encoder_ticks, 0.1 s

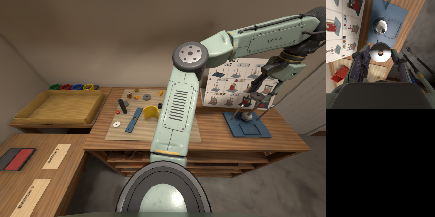R joints 7 114 83 75 -113 -103 -11, 598 -421 1023, -2 1 -100, -97 -25 2, 54. Torso joints 611. Base. Head 0 49. Camera 234 0 1338, 66 0 -75, 0 -100 0
2132,3348,2998,2899,760,881,1925,54,611,0,0,2048,2049,2601

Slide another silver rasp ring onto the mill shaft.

2228,3339,3031,2784,795,878,1977,46,611,0,0,2048,2049,2600
